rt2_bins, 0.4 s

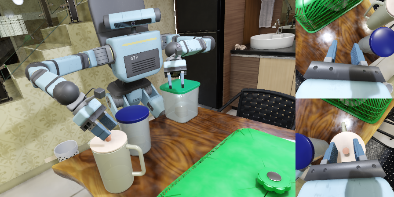R 734 -542 227, 48 43 -76, 67 -75 0, 45. L 687 -197 267, 54 -46 -71, -65 -76 0, 40. Camera 1262 -700 539, -79 48 -39, 57 81 -13

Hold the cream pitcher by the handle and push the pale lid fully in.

0 148 146 136 101 159 126 141 128 128 128 128 128 128 146
